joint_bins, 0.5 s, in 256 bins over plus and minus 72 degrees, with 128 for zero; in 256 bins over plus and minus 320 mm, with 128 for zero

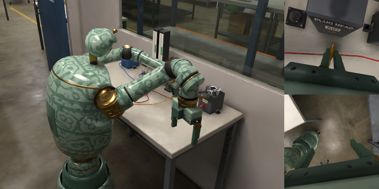R joints 129 9 64 102 12 129 13, 236 -568 294, 0 0 -100, 0 -100 0, 110. L joints 107 8 -103 74 103 -88 105, 632 23 58, 37 6 -93, 16 -99 0, 13. Torso joints 246. Base. Camera -274 -1166 875, 43 76 -49, 88 -48 2

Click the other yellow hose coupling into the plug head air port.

128 128 128 128 128 128 128 255 128 130 129 127 128 128 125 1 128 128 128 128
